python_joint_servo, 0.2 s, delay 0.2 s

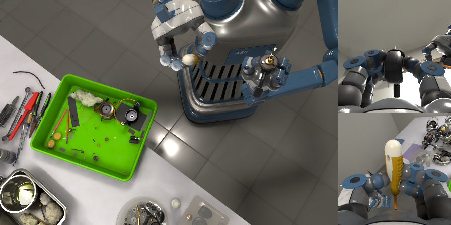R joints -67 -50 -46 120 120 -40 -50, 426 -318 424, 87 29 -39, 7 -87 -50, 12, tips 0 -18 106, 15 18 109, -15 16 109. L joints 19 103 63 96 73 85 -143, 417 -124 324, 5 -16 99, -52 -85 -11, 22, tips 0 23 115, 15 -22 117, -15 -22 117. Torso joints 84. Camera 687 -402 901, -31 4 -95, 14 99 0
right.servo_j([-1.169, -0.871, -0.806, 2.088, 2.095, -0.699, -0.865])
right.gripper.move(0.012)
right.move_thumb(0.000, -0.018, 0.106)
right.move_index(0.015, 0.018, 0.109)
right.move_middle(-0.015, 0.016, 0.109)
left.servo_j([0.329, 1.804, 1.104, 1.675, 1.266, 1.479, -2.504])
left.gripper.move(0.022)
left.move_thumb(0.000, 0.023, 0.115)
left.move_index(0.015, -0.022, 0.117)
left.move_middle(-0.015, -0.022, 0.117)
torso.move(0.084)

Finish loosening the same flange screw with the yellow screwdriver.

right.servo_j([-1.330, -0.902, -0.764, 2.111, 2.059, -0.574, -0.972])
right.gripper.move(0.000)
right.move_thumb(0.000, -0.009, 0.100)
right.move_index(0.015, 0.008, 0.102)
right.move_middle(-0.015, 0.009, 0.104)
left.servo_j([0.323, 1.804, 1.104, 1.669, 1.269, 1.485, -2.464])
left.gripper.move(0.007)
left.move_thumb(0.000, 0.007, 0.106)
left.move_index(0.005, -0.007, 0.108)
left.move_middle(-0.006, -0.010, 0.111)
